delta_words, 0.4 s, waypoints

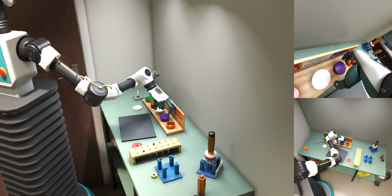R 41 797 1398, 0 100 0, 81 0 -58, 76, tips 16 1 124, 24 92 125, 6 92 125, -10 40 66, -21 39 59. Base. Camera 873, -3 46 89, 100 6 0

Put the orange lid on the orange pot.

R left 84 up 3 away 93 ccw 26 close 8t499504501i500496501m500496500r500500500l500500500 B500500500
